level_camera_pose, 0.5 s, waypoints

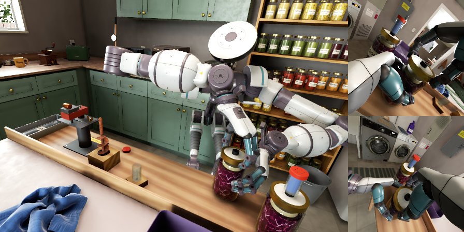R 232 352 502, 2 100 1, 37 0 -93, 80, tips 20 6 153, 30 106 154, 6 107 154. L 230 434 501, -94 32 -9, -9 1 100, 86, tips 19 -5 153, 29 -111 155, 5 -112 155. Camera 532, 3 41 91, 100 -7 0
R558588376502600501537500407080t500500500i500500500m500500500 L558609375406532491491501600086t500500500i500500500m500500500

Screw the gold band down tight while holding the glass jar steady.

R558588375501600500476500403066t504541495i499474497m500485498 L558608375406533491491501600072t510459495i501526498m501515498
